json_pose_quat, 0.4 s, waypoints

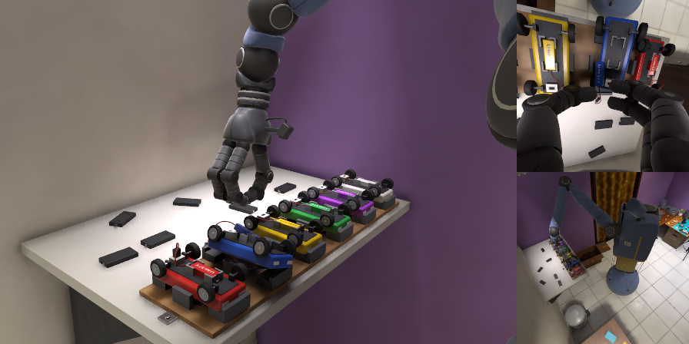R 357 -661 921, 9 25 -97, 59 77 25, 17, tips 0 -20 158, 15 19 160, -15 19 160. Base. Camera 356 109 1231, -4 -95 -31, -100 3 3
{"arm": {"position": [0.357, -0.661, 0.921], "rotation": [0.005, 0.314, 0.940, 0.132], "gripper": 0.017, "thumb": [0.000, -0.020, 0.158], "index": [0.015, 0.019, 0.160], "middle": [-0.015, 0.019, 0.160]}, "base": [0.000, 0.000, 0.000]}

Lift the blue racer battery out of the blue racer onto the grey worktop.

{"arm": {"position": [0.330, -0.654, 0.902], "rotation": [0.015, 0.274, 0.929, 0.248]}}
